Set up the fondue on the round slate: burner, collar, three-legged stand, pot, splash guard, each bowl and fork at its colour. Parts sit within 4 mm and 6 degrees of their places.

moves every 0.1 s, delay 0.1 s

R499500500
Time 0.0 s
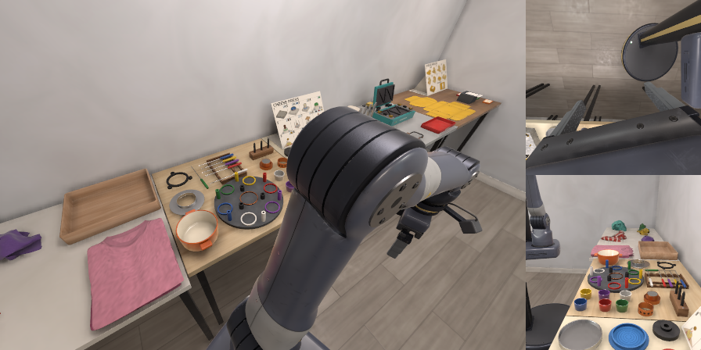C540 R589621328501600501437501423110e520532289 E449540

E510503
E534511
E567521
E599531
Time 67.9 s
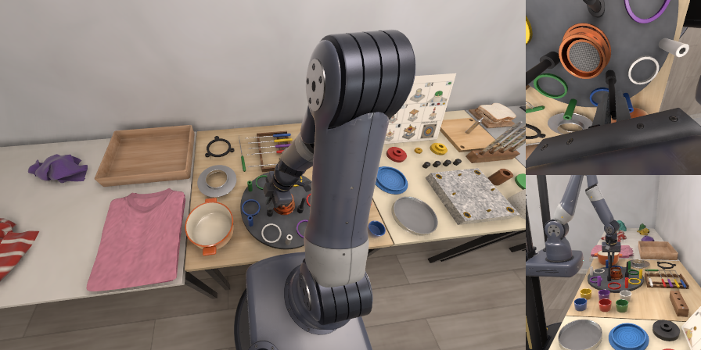C554 R506669338474596494524501403011e527535309 E493554

R501505500
R501505500
R501505500
R501505500
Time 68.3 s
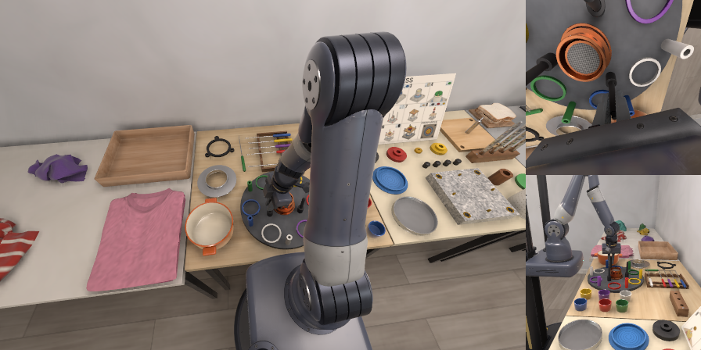C554 R506671338474596494524500403011e526536311 E493554

R501505500
R501504500
hold
hold
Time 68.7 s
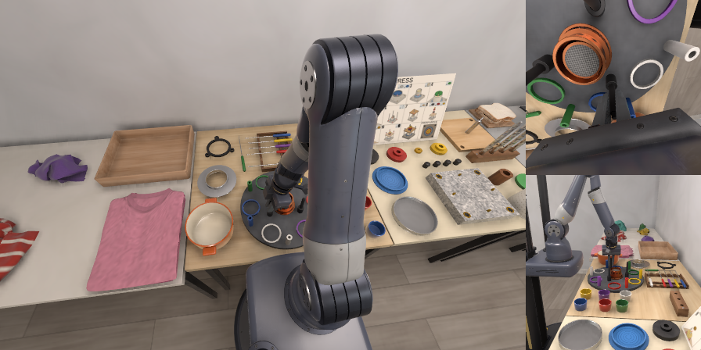C554 R506673338474596494524500403011e526537313 E493554

R501500500500500500513
hold
hold
R500500499
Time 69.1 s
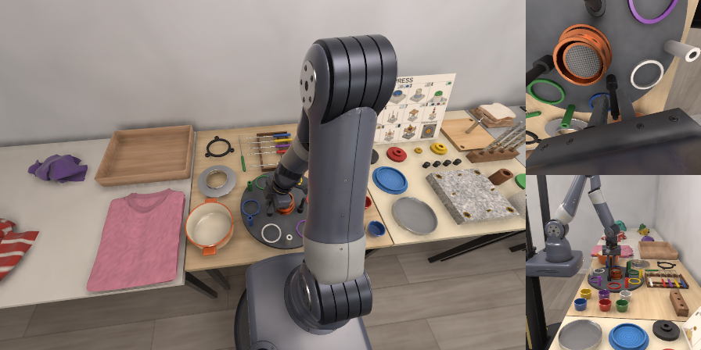C554 R506673338474596494524500403024e526538313 E493554

hold
hold
hold
hold
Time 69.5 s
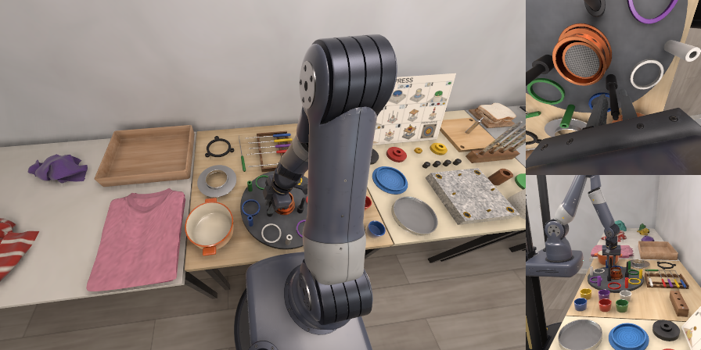C554 R506673338474596494524500403024e526538313 E493554

hold
hold
hold
R505489497
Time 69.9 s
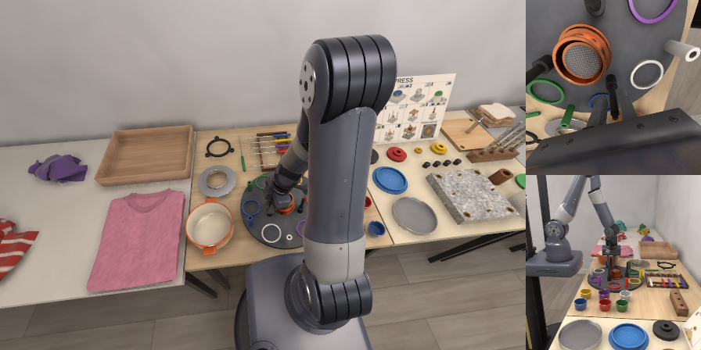C554 R506673337474596494524500403024e526538313 E493554

R508476496
R502464504
R493458516499501499500
R482466528498502499500
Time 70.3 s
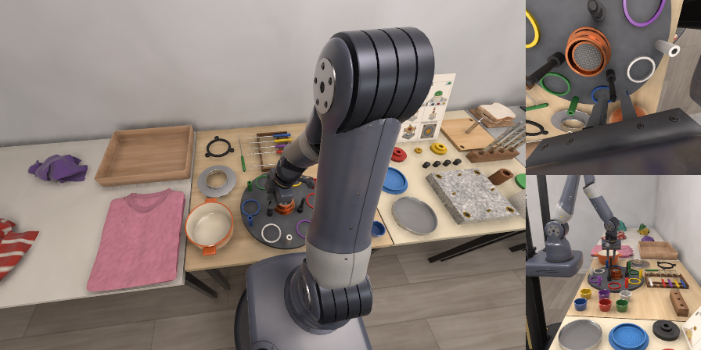C554 R506659340474596494523500403024e528531301 E493554

R473479537499503499500
R468496542500504498500
R466509542500504498504
R466516541501504499500
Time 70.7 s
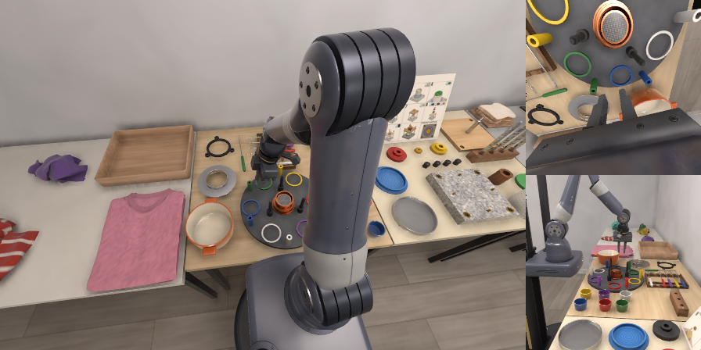C554 R493656357477597494518498402027e522535308 E493554

R467518541502505499500
R467519541502505499500
R467520540501505499500
R468520540501504499500
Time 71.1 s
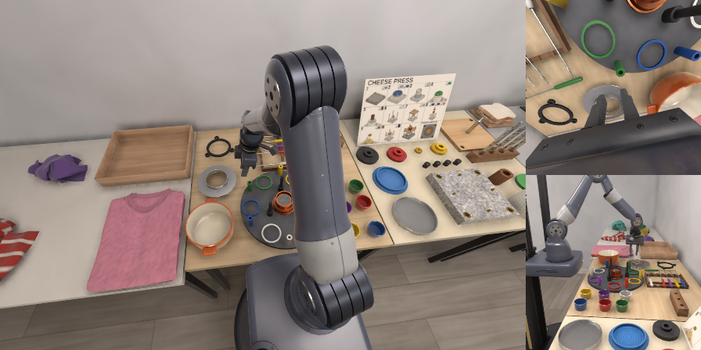C554 R478663375479598496511499401028e512546322 E493554

R468520541502504499500
R469520541502504499500
R469520539501504499500
R468521540501503500500
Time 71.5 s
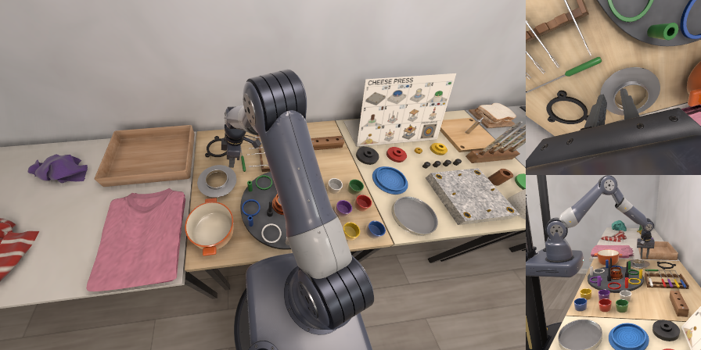C554 R465672393481598499505500400028e503563333 E493554

R468520540501503500500
R470519538501503499500
R473517534501502499500
R479513527501502500500
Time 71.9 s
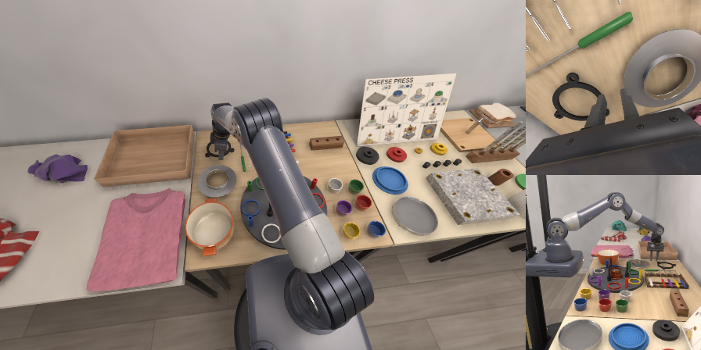C554 R451681409482598500502500400028e495585342 E493554

R486509519
R493504510501501501500
hold
hold
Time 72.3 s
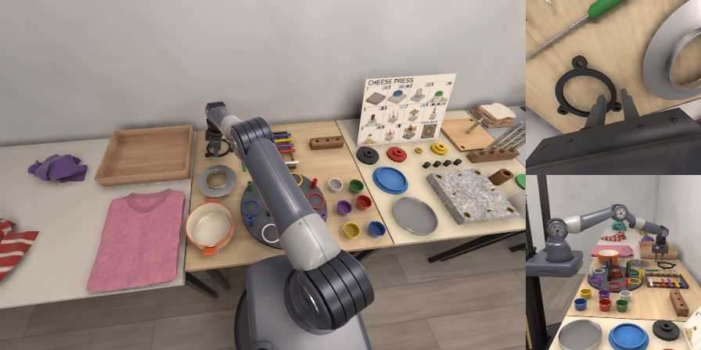C555 R447683415482598501500501400028e494595344 E493554

hold
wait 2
R501498499
hold
hold
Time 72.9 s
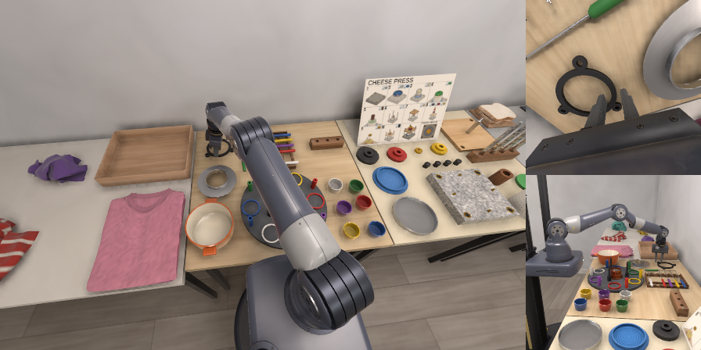C554 R447683415482598501500501400028e494594344 E493554

hold
R501504498500500499500
R501509498
R501511498
R501509499
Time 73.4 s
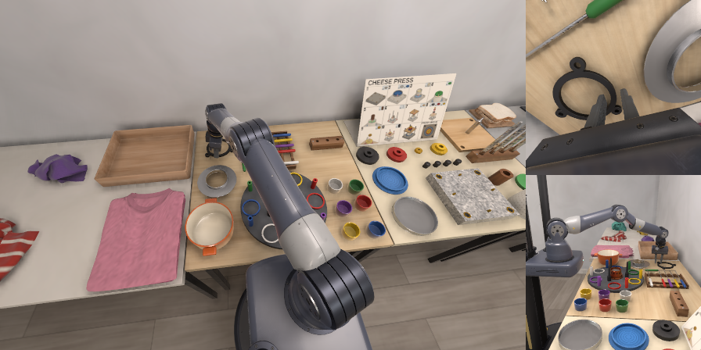C554 R447686414483599501500501400028e493596345 E493554

R500506499
R500503500
hold
hold
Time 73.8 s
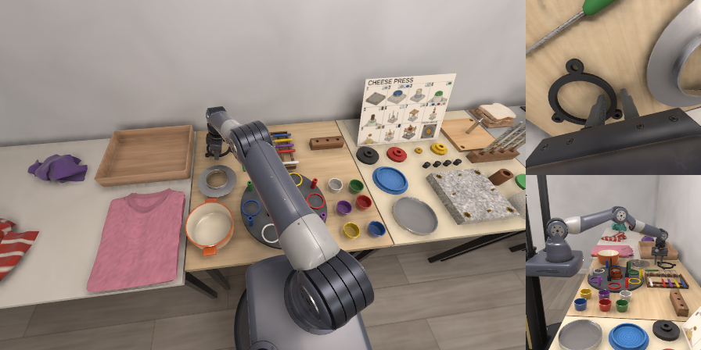C554 R447689414483598501500501400028e493598345 E493554

R501499499500500500472
hold
hold
hold
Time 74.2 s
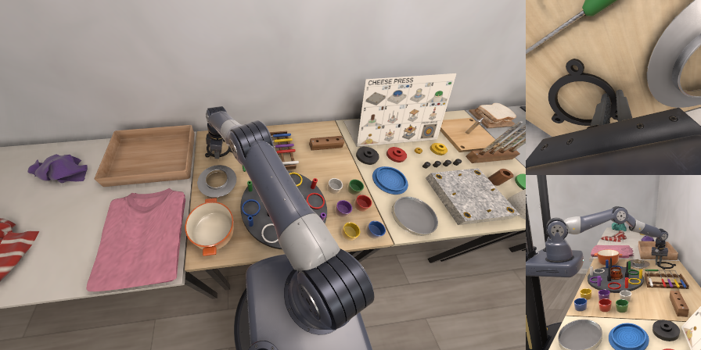C554 R447689414483599500500500400012e493598345 E493554

hold
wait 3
R506492493
R512485486500501500500
R519477478
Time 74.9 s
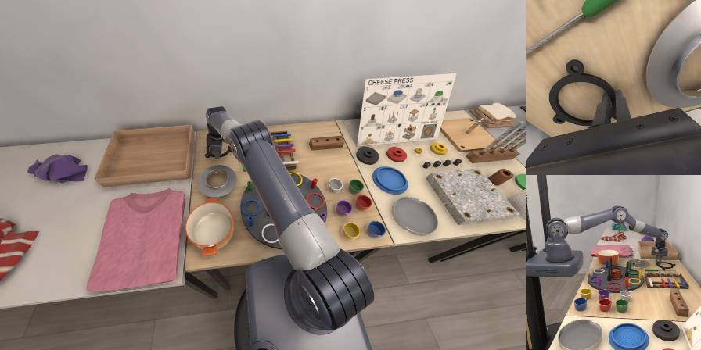C555 R449687412483599500500500400012e494591344 E493554

R525474470501501500500
R529473465501502500500
R531473462500502500500
R532474461500502500500
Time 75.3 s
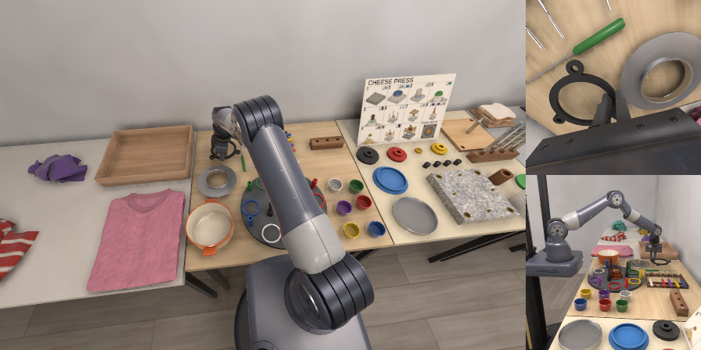C554 R459677399483598502497501400012e500567335 E493554

R532475461500502500500
R533476461499503500500
R534476460499503499500
R534477460500502499500
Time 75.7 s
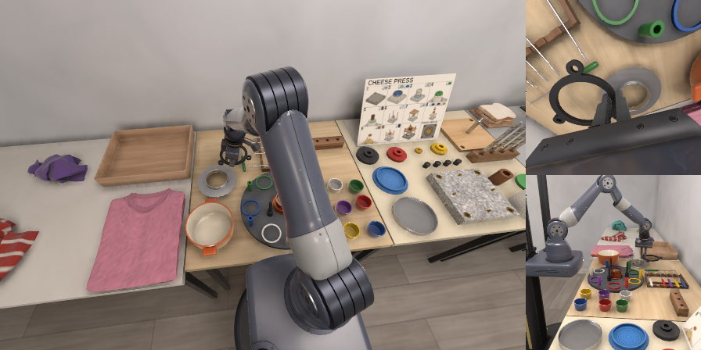C554 R474666380483598502493501400012e509550324 E493554

R534478460500502500500
R536480459500503500500
R536483461500503500500
R537486461500503500500
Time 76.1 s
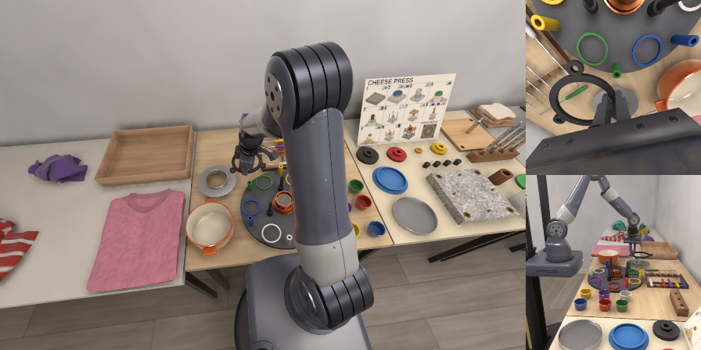C554 R487658365483598503489501401012e518537309 E493554

R538489461500502499500
R539494461500502499500
R541498462500502500500
R538503466500502500500
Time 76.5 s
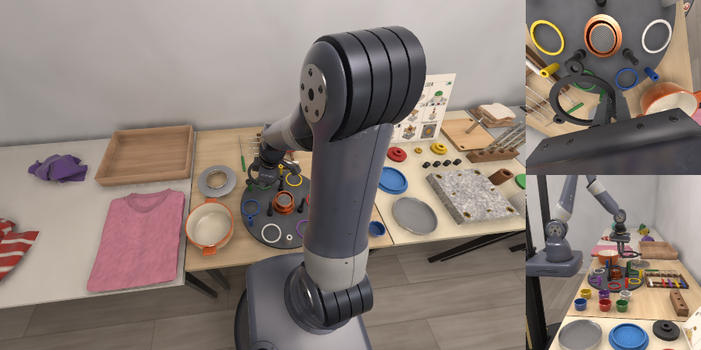C554 R504655348483599503485501401012e527529296 E493554

R535506469
R527506477500501499500
R519505484
R510503492500501500500
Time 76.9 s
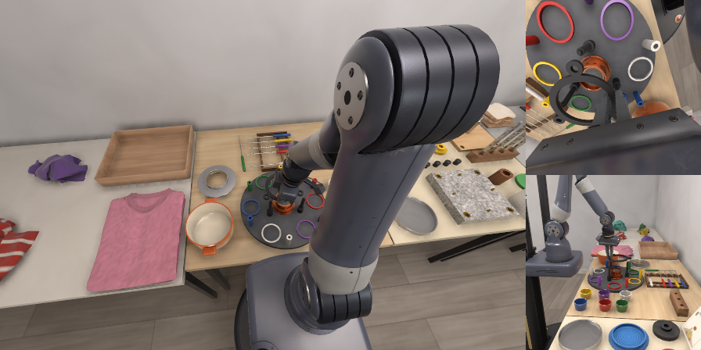C554 R517658336483599504483501401012e532527292 E493554

hold
hold
hold
hold
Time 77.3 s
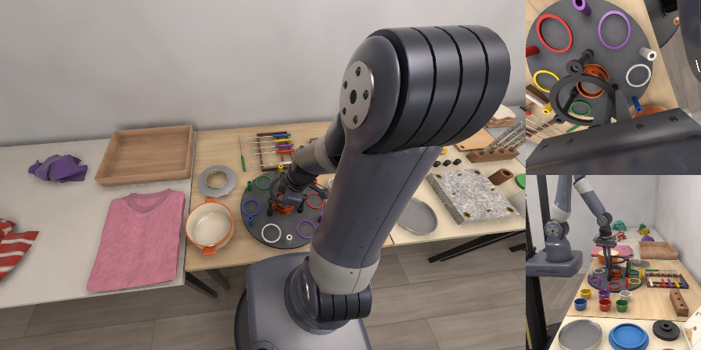C554 R519659335483599503483500402012e532528292 E493554

hold
hold
R501500501
hold
R500499500
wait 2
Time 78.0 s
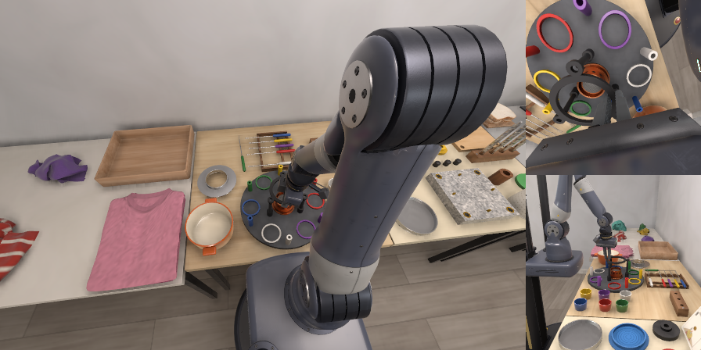C554 R518659335483599503483500402012e532528292 E493554

R501500500
R501501499501499499500
R500502499
R500502500
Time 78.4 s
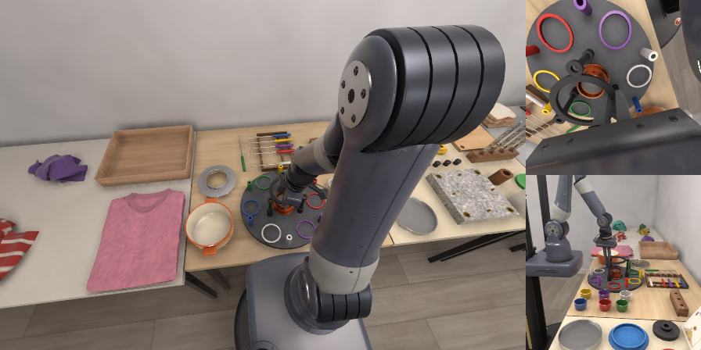C554 R518660335484599504483501401012e532528293 E493554

R501502500
R501501500
hold
R500501500
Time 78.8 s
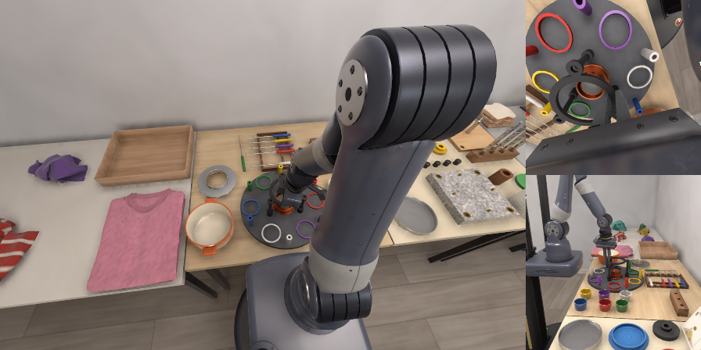C554 R518660335484599504483501401012e532528294 E493554

R500503500
R501504500
R501502499
hold
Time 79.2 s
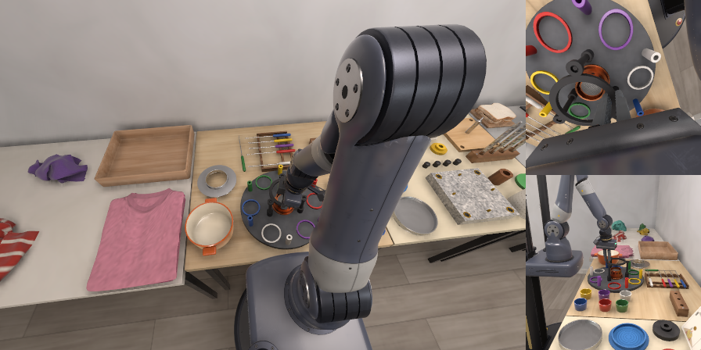C554 R519662335484599504484501401012e531529296 E493554

hold
hold
R500500500500500500512
hold
hold
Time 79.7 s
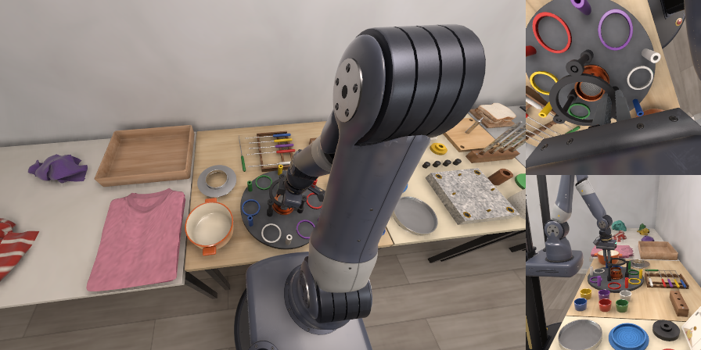C554 R518662335484599504483501401019e531529296 E493554

R501500500
hold
hold
R493492501500501500500
R485485502499502499500
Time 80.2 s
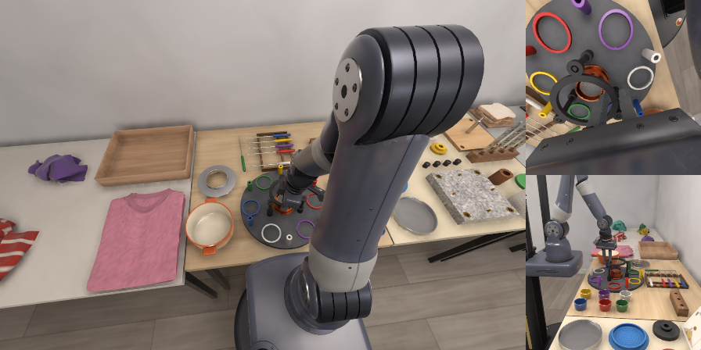C554 R517661335484599504483501402024e531529294 E493554

R475484502498503498500
R467488503498504497507
R459493504497505497500
R455499505497506498500
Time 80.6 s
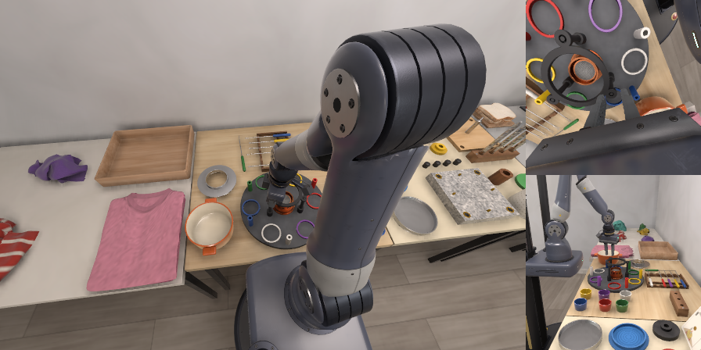C554 R503656337488599501477498403031e525528292 E493554

R452505506497506498500
R451509505496506498500
R452512504496506498500
R453513504497506498500
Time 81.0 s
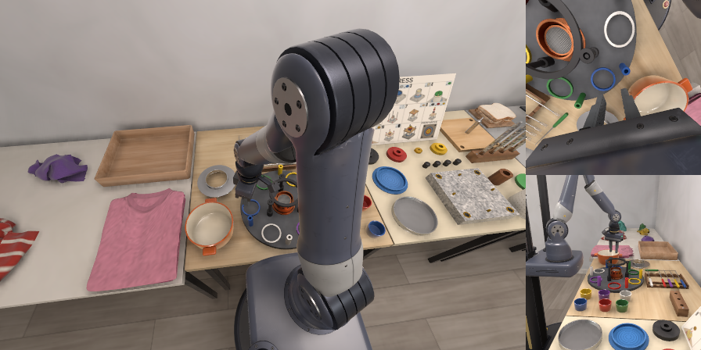C554 R482659339492600497468494405031e513533299 E493554

R457514504497505498500
R461514504497505498500
R470512503497504499500
R479509502498503500500
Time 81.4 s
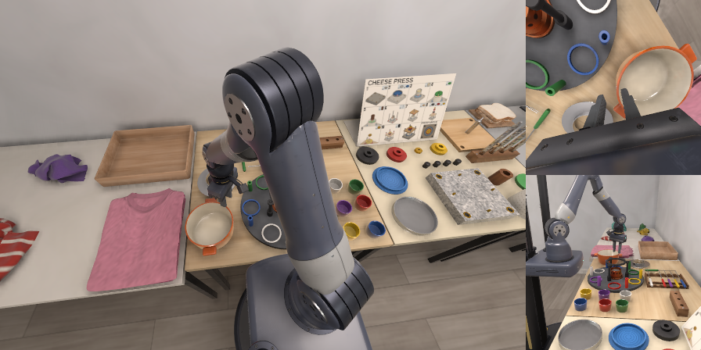C554 R464666341495600492461491408031e501540306 E493554

R489504501
hold
R501499499500500500500
hold
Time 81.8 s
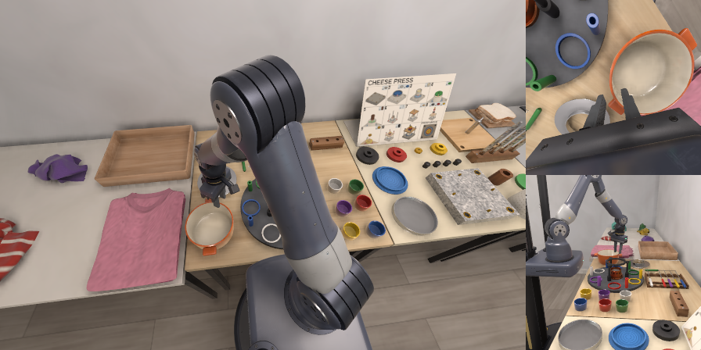C554 R462666341495600492460491409031e499542307 E493554

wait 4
R502499500
hold
hold
hold
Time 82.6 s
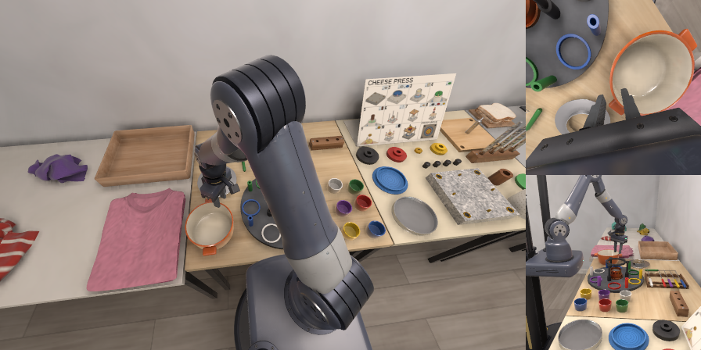C554 R462666341496600492460491409031e499542307 E493554

R500510498
R500521498500499500500
R500527497
R500527497
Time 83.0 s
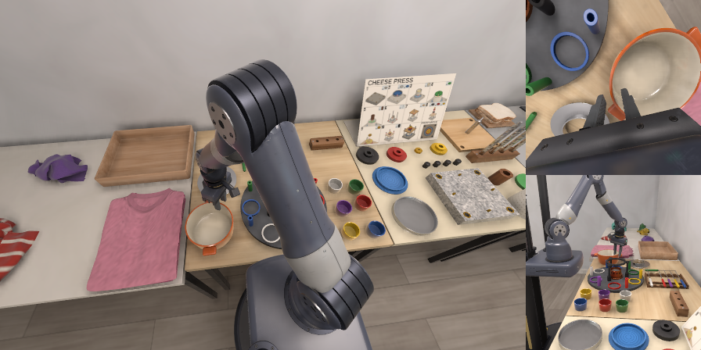C554 R462675340496600491461490409031e495546310 E493554

R500523498
R500518498500500501500
R500512498
R501507499
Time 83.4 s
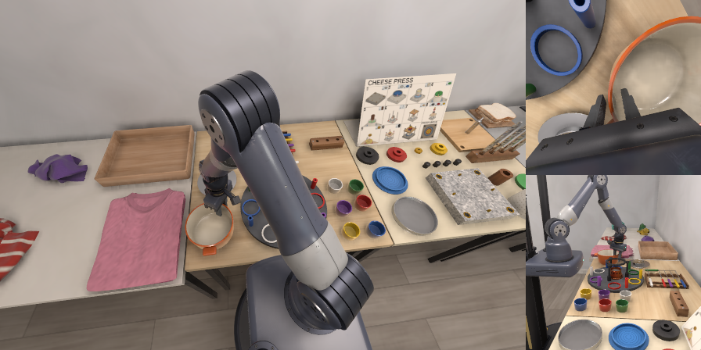C554 R461683340495600491461490409031e491551314 E493554

R501503500
hold
R501499499
R501499499500500500470
hold
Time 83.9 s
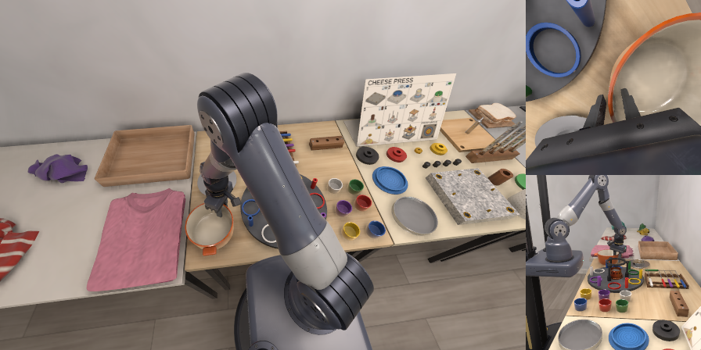C554 R461683340495600491461490409031e491551314 E493554

hold
hold
hold
hold
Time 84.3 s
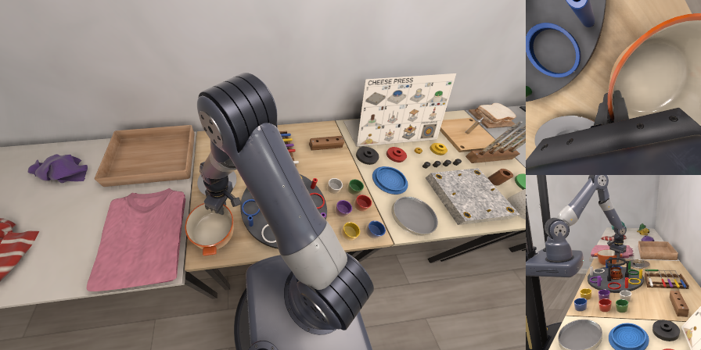C554 R462683340495600491461490409006e491551314 E493554

hold
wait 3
R505489502500501500500
R510477505
R515467507499501501500
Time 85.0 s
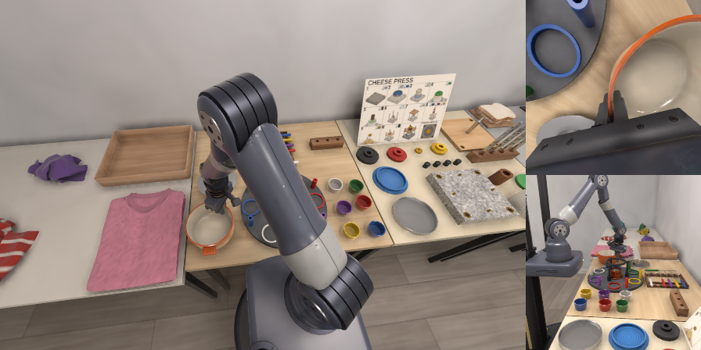C554 R463681340496600493460493409006e494548312 E493554

R518459509
R523457511499501501500
R527457513499502501500
R533460515
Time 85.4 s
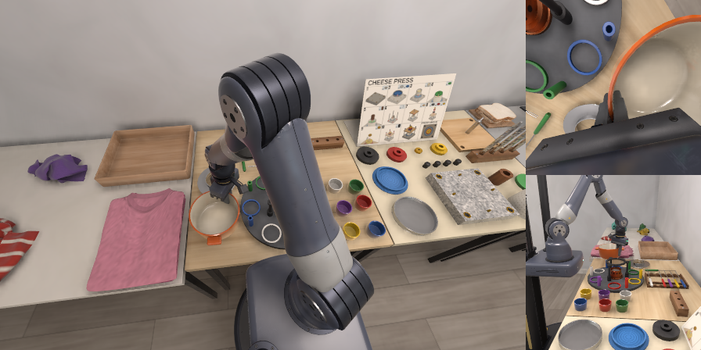C554 R472665345496600494459493409006e506539306 E493554

R538463516
R543469516
R546475516
R549482517
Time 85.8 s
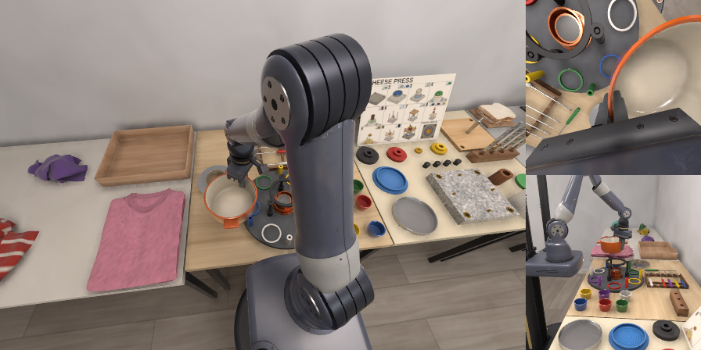C554 R488651352496600494459493409006e518533302 E493554

R551488517498499500500
R552495516
R550500515
R547504513499499501500
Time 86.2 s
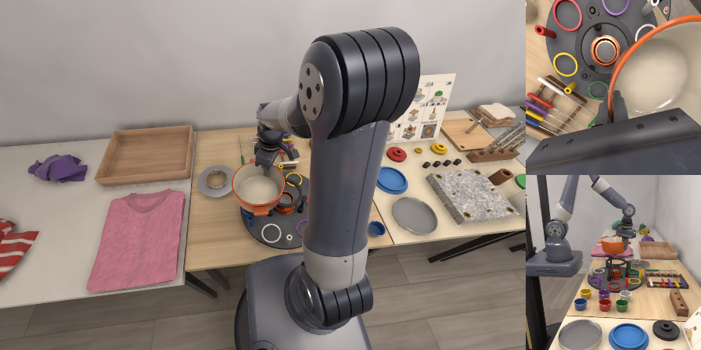C554 R510648359496600493460493409006e527532303 E493554

R541505511
R533505509
R524504507498499500500
R513502503
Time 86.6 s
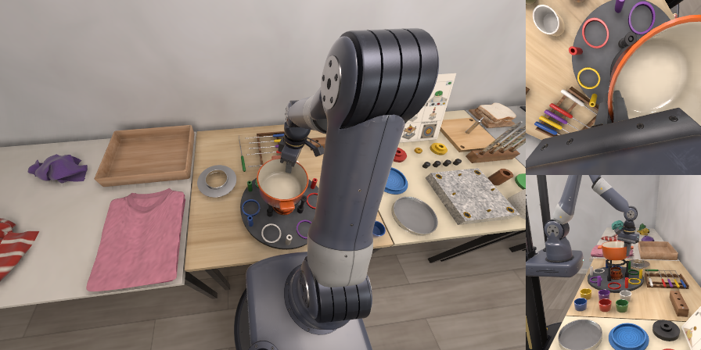C554 R526650364496600494461493408006e532534307 E493554

hold
hold
hold
R500497499497500502500
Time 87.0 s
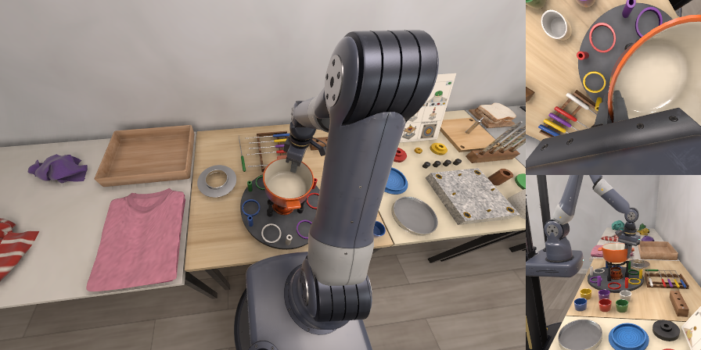C554 R529651365497600494461493408006e533534308 E493554

hold
R500498499
R500500498497500502500
R500502497496500502500
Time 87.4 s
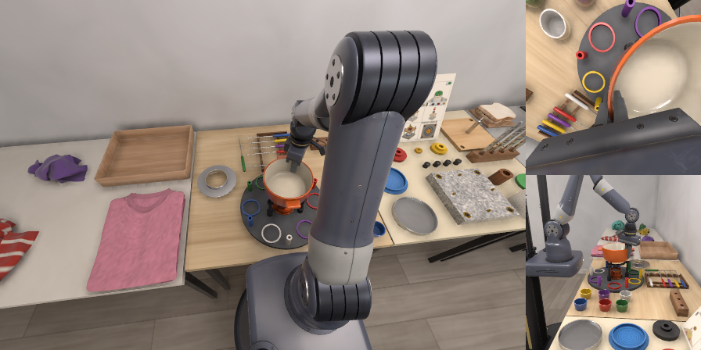C554 R528652365495600492462491408006e533535309 E493554

R500503498
R500503498
R500502499
R500502499
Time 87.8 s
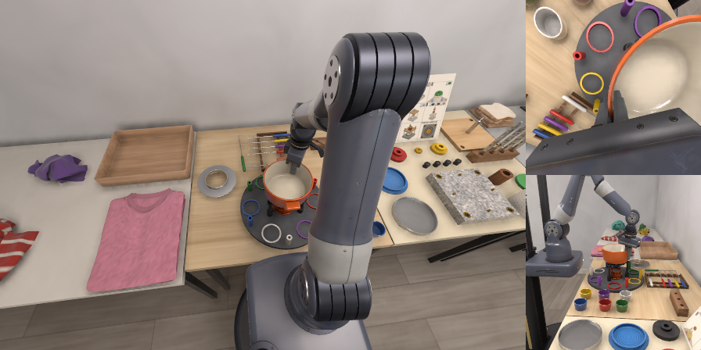C554 R528654364495599491462490408006e533536311 E493554

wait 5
R500497498
hold
hold
R500500498500500500517
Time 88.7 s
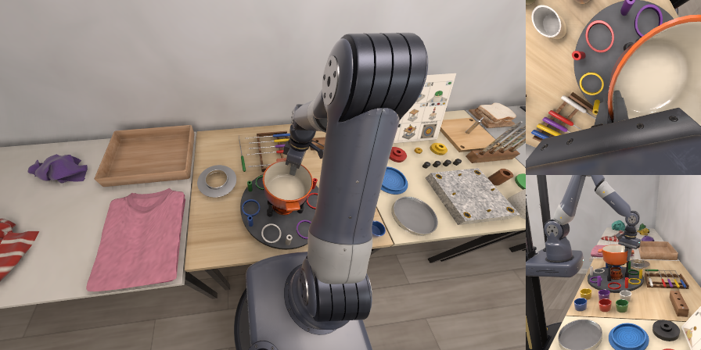C554 R528655364495599491462490408006e533536311 E493554

hold
R500499498
hold
hold
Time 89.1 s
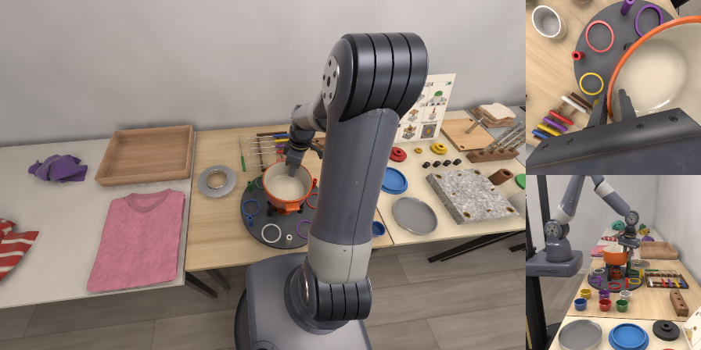C554 R528655364495600491462490408023e533536311 E493554

hold
R502487500
R502474500501500500500
R500464502
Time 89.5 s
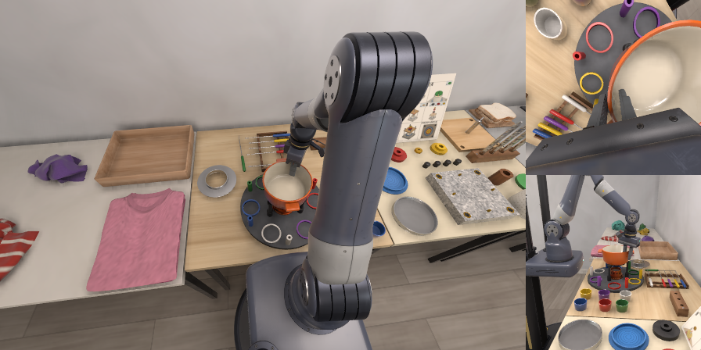C554 R528650364495600492462490408023e533534308 E493554

R494462504
R484467505
R475477506500500499500
R465489508501501499500
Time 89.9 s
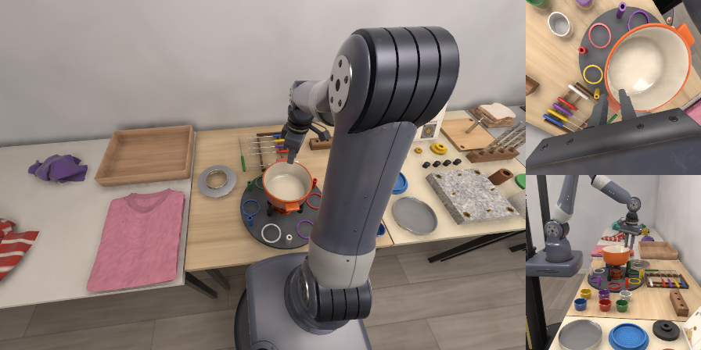C554 R520635367496600492461492408023e531531301 E493554

R458501509501501500540
R453511509501500500540
R451517508502500500540
R452523507502500500540
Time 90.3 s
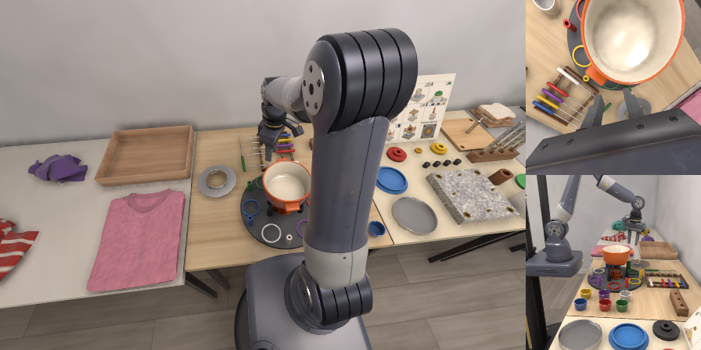C554 R502639371497600494461493408047e523534307 E493554

R454527507502500500540
R455530507502500499540
R456533506502500499540
R458534506502500500537
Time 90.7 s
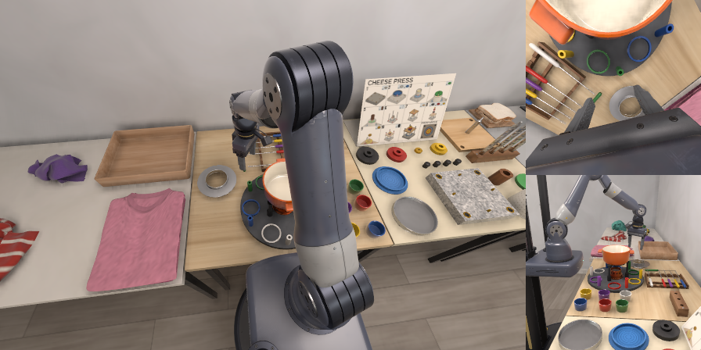C554 R480654374499600496461496408087e511543316 E493554

R459534506502500500500
R458536505502500500500
R460535505502500500500
R464533504502500500500
